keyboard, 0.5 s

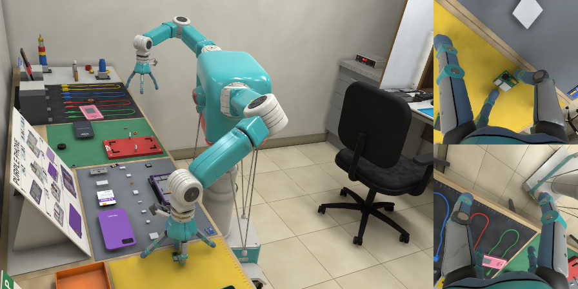R -303 637 1768, 0 100 0, 16 0 -99, 126, tips 0 -73 123, 72 0 123, 0 72 123, -72 0 123. L -22 727 750, 0 100 0, -31 0 95, 40, tips 0 27 123, 95 0 110, 0 -26 123, -95 0 110. Base. Camera 740, 5 46 89, 99 -11 0

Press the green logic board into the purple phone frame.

L> d1 r1 x12 thumb 0 -7 0 index -1 0 0 middle 0 6 0 ring 1 0 0
